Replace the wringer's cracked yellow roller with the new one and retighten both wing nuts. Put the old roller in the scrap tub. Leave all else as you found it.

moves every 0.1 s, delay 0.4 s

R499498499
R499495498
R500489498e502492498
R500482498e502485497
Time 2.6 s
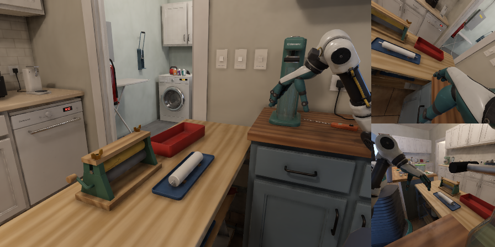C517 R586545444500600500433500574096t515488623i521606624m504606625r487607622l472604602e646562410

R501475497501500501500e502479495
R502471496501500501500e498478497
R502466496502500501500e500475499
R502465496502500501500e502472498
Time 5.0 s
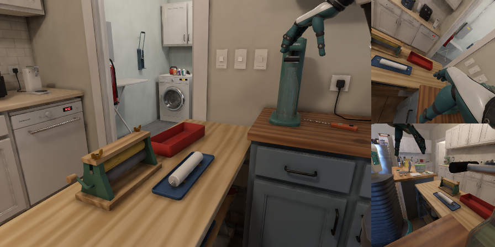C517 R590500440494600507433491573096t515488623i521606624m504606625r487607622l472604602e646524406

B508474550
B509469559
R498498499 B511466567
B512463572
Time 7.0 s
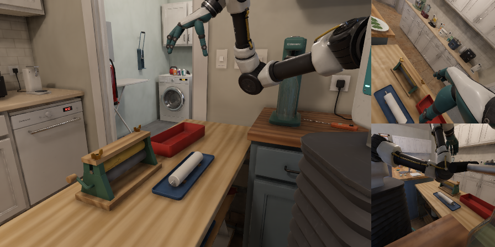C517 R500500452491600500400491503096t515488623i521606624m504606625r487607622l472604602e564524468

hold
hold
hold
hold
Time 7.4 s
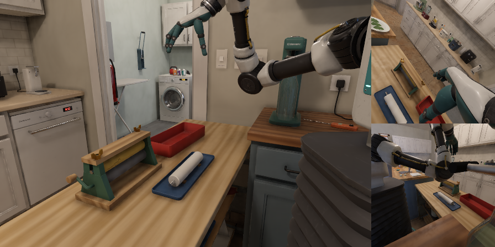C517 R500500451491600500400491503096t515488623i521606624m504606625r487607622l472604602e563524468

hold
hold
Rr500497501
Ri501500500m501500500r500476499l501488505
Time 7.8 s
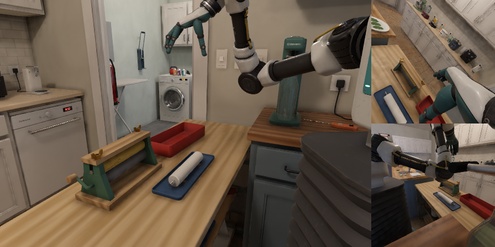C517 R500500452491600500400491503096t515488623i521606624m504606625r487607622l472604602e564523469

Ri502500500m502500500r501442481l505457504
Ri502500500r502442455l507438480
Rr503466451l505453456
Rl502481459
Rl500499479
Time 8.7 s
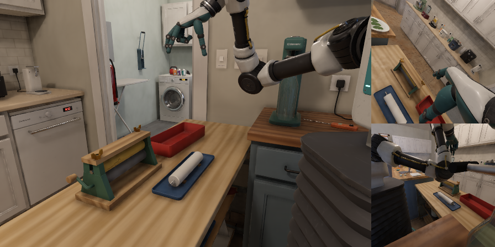C517 R500500451491600500400491503096t515488623i523605624m506606625r490540574l479538573e564523468

R487533488t500512500i501489500m500488500
R483543485500501498500t500513500i501488500m500488500
R480547484t500513500i500488500m500488500
R477547482500501498500t500510500i500495500m501490500
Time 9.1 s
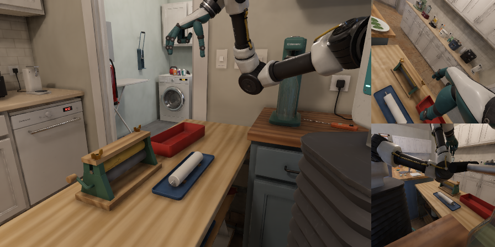C517 R499502451491600500400491503086t515495624i523595626m506599625r490540567l479539560e564524468

R472543479500502499500t500503500i500497500m501495500
R468539475501502499500t500502500m500497500
R464533471501501499500t500503500i500496500m500498500
R462528469501501499500t500500499i500499500
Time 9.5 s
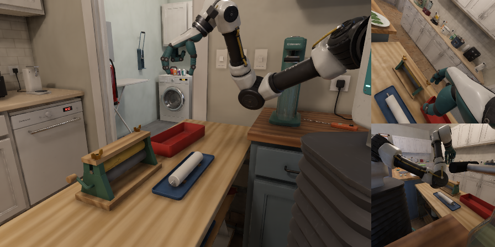C517 R494516447493600500400493504059t515510624i524581625m506585625r490540566l479539559e561539458

R460524469501501499500t500501500
R459523469501501499500
R459522469i500501500
R459523469501501500500
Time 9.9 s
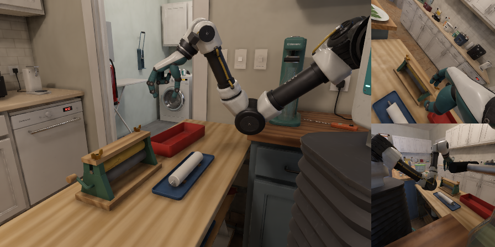C517 R482534439495600500400495506046t515516624i524577625m506577625r490540566l479539559e551553432

R458523469500501500500
R459522470500501500500t500499500
R460521470500501500500
R462519472
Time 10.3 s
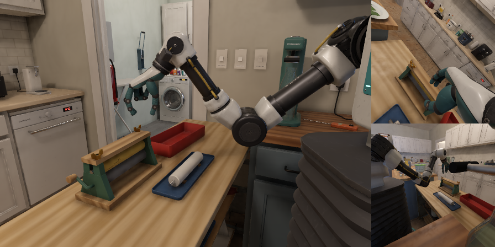C517 R464546426498600500400498507043t515518624i524576625m507576625r490540566l479539559e544552410

R468516476500501500500
R475512481
R482508487500501501500
R488504491
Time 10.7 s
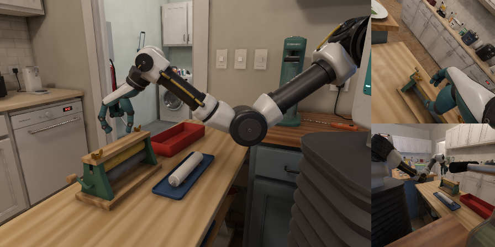C517 R447556414500600500400500508044t515517624i524576625m507576625r490540566l479539559e538547399

hold
hold
R501498499
hold
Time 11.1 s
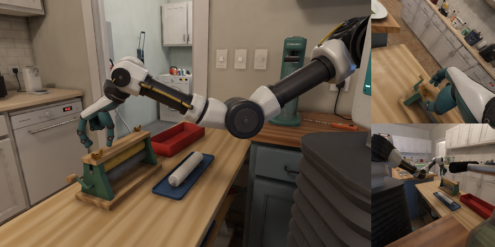C517 R437562406501600500400501509044t515517624i524576625m507576625r490540566l479539559e534540394

hold
hold
hold
R501496499
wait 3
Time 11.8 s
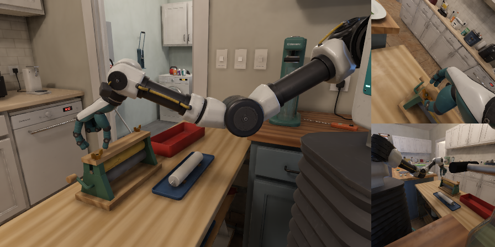C517 R434563405500600500400500509044t515517624i524576625m507576625r490540566l479539559e534539393

R494499500
R486501502
R478502505
R474503507
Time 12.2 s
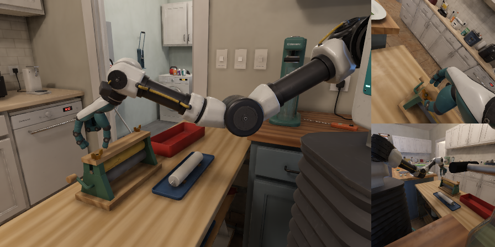C517 R434563405500600500400500509044t515517624i524576625m507576625r490540566l479539559e533539393

R478507506
R486512503
R495513500
R499509498
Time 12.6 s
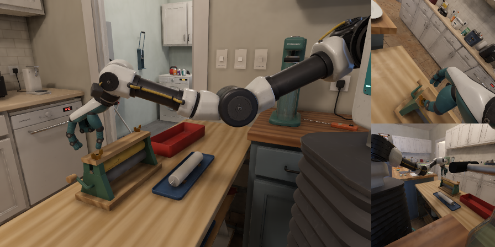C517 R428564406500600500400500509044t515517624i524576625m507576625r490540566l479539559e530533395

R502505490
R503501480
R510498478
R519498482
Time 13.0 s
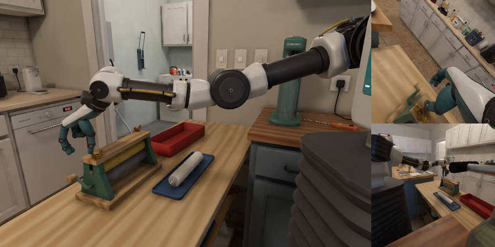C517 R422569408500600500400500509044t515517624i524576625m507576625r490540566l479539559e525522397

R526499495t501499500
R527499506
R519499518t501497500
R508499525t500496500
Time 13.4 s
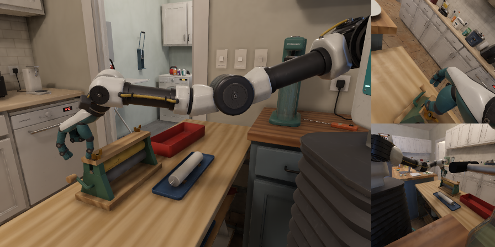C517 R424570402499600500400499509043t514519624i524576625m507576625r490540566l479539559e527526394

R493498524
R483498519t496497500
R477497506
R476497494t496503500
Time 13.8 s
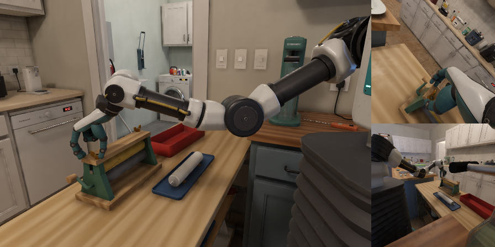C517 R432570405499600500400499510042t517519624i524576625m507576625r490540566l479539559e533539393

R483497482t498505500
R493496474t500506500
R506498473t502506500
R517498477t504505500
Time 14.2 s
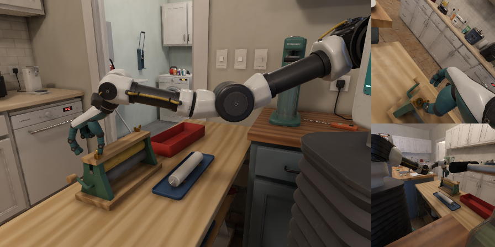C517 R425570411500600500400500510050t515512624i524576625m507576625r490540566l479539559e529531398

R525500488t505502500
R528499501t505499501
R523499514t503497501
R514500523t501495501
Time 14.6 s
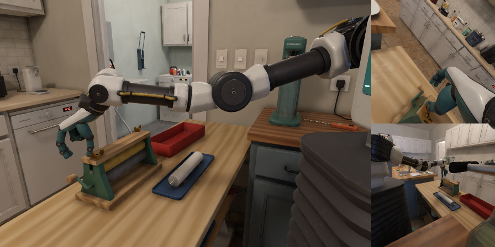C517 R423570403500600500400500509042t511519624i524576625m507576625r490540566l479539559e526524394

R500499525t499495500
R487499522t497495500
R478498512t495497500
R475497500t495501500
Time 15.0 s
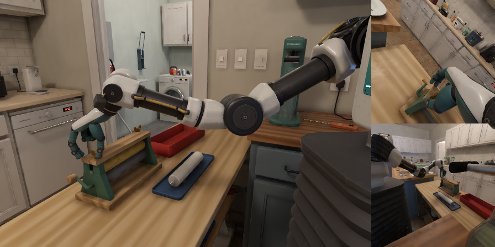C517 R432569404499600500400499509040t518522625i524576625m507576625r490540566l479539559e533538393

R480496486t496505499
R489496476t498506499
R502497472t501507499
R513497475t503505500
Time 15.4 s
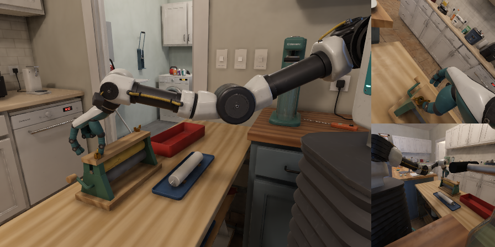C517 R426570411500600500400500510050t516512625i524576625m507576625r490540566l479539559e529532398

R523499484t505503500
R528500497t505500501
R526500510t505497501
R518500521t503495501
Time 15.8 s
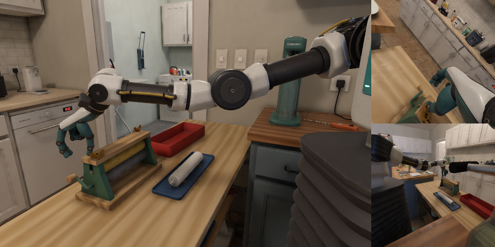C517 R422569403500600500400500509043t510519624i524576625m507576625r490540566l479539559e526523395

R504499525t500494501
R491499523t498494500
R481498515t495496500
R476498505t494501500
